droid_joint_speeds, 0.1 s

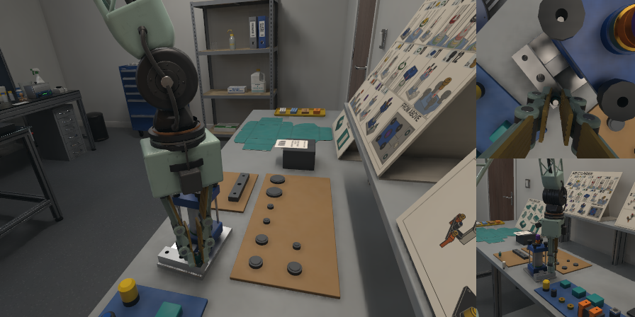R joints -5 36 125 0 19 77, 639 54 858, 0 0 -100, 95 31 0, 15. Torso joints 99. Camera 707 -368 1248, 6 91 -42, 99 -9 -5

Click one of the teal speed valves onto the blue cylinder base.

[0.00, 0.00, 0.00, 0.00, 0.00, 0.00, 0.83, 0.000]
